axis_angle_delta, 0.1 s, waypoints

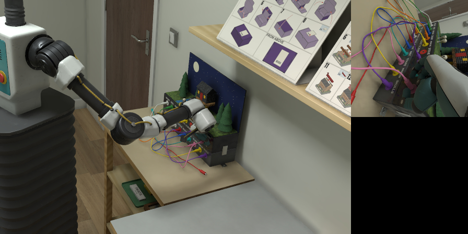R 513 -500 105, 47 -21 -86, 41 91 0, 14, tips 19 26 107, 18 66 108, 7 44 67, -10 41 59, -22 40 53. Base. Camera -877 -1298 1067, 73 50 -47, 60 -80 8

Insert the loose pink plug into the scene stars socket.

position: -0.6 0.2 0.4; rotation: -0.67 -0.28 -0.69 0.4; gripper: 1.3; thumb: -0.1 0.2 0.0; index: 0.0 0.1 0.0; middle: 0.0 0.0 0.6; ring: 0.0 -0.1 0.9; little: 0.0 -0.1 0.5
base: 0.0 0.1 0.0
